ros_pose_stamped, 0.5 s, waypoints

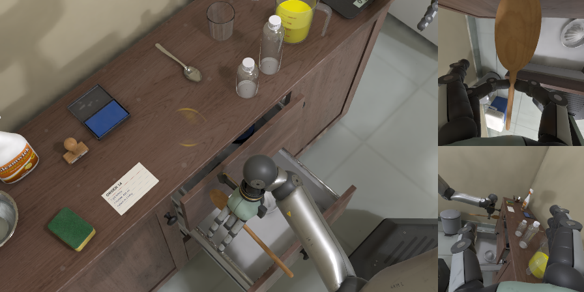R 538 -137 1100, 17 98 -7, 91 -13 39, 126, tips 0 -75 145, 23 74 147, 0 74 147, -23 74 147. L 507 422 730, 0 27 -96, -1 -96 -27, 4, tips 0 14 128, 23 -77 145, 0 -8 129, -23 -88 141. Camera 219 738 2017, 33 -30 -89, -69 -72 -2
right_pose: {position: {x: 0.5382, y: -0.1374, z: 1.1000}, orientation: {x: -0.456, y: -0.572, z: -0.599, w: 0.325}}
right_gripper: {position: 0.1261}
right_thumb: {thumb_x: 0.0000, thumb_y: -0.0753, thumb_z: 0.1451}
right_index: {index_x: 0.0230, index_y: 0.0736, index_z: 0.1467}
right_middle: {middle_x: 0.0000, middle_y: 0.0736, middle_z: 0.1467}
right_ring: {ring_x: -0.0230, ring_y: 0.0736, ring_z: 0.1467}
left_pose: {position: {x: 0.5074, y: 0.4216, z: 0.7295}, orientation: {x: -0.991, y: 0.003, z: 0.001, w: 0.135}}
left_gripper: {position: 0.0040}
left_thumb: {thumb_x: 0.0000, thumb_y: 0.0137, thumb_z: 0.1282}
left_index: {index_x: 0.0230, index_y: -0.0772, index_z: 0.1450}
left_middle: {middle_x: 0.0000, middle_y: -0.0079, middle_z: 0.1294}
left_ring: {ring_x: -0.0230, ring_y: -0.0875, ring_z: 0.1410}

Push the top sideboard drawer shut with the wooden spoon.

right_pose: {position: {x: 0.5385, y: -0.1373, z: 1.0999}, orientation: {x: -0.456, y: -0.573, z: -0.599, w: 0.325}}
left_pose: {position: {x: 0.5198, y: 0.4219, z: 0.7296}, orientation: {x: -0.991, y: 0.006, z: 0.002, w: 0.135}}
left_gripper: {position: 0.0000}
left_thumb: {thumb_x: 0.0000, thumb_y: 0.0017, thumb_z: 0.1204}
left_index: {index_x: 0.0230, index_y: -0.0773, index_z: 0.1449}
left_middle: {middle_x: 0.0000, middle_y: 0.0117, middle_z: 0.1152}
left_ring: {ring_x: -0.0230, ring_y: -0.0889, ring_z: 0.1404}
